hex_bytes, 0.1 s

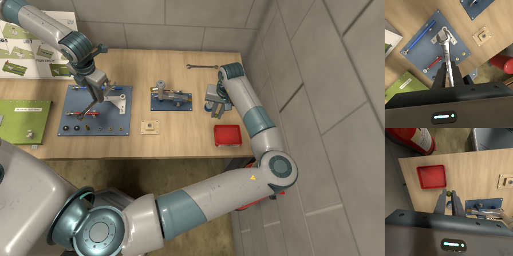R 188 862 513, 0 100 0, -99 0 17, 16. L -286 811 534, 0 100 0, 87 0 -49, 17. Base. Camera 993, 9 88 46, 99 -10 0

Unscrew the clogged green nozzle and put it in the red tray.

837733867804801867FFF800800800800800800FFF800800800
